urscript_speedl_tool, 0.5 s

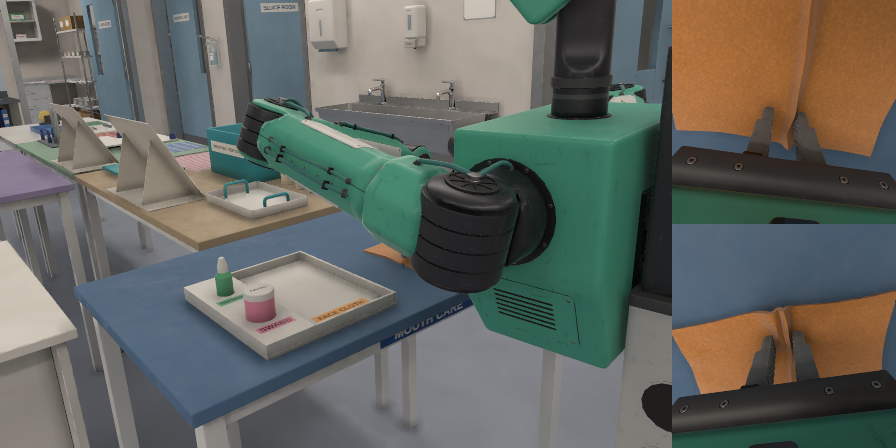R 283 463 1306, -1 100 0, 64 0 -76, 20. L 140 462 1186, 1 100 0, 64 -1 -77, 23. Base. Camera 1298, -2 31 95, 100 6 0

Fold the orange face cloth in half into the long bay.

speedl(in_tool([0.000, 0.001, 0.000, 0.00, 0.00, -0.01]), a=5) # right
rq_move(240) # right
speedl(in_tool([0.000, 0.000, 0.000, 0.00, 0.00, -0.01]), a=5) # left
rq_move(245) # left
set_base([0.000, 0.000, 0.000])
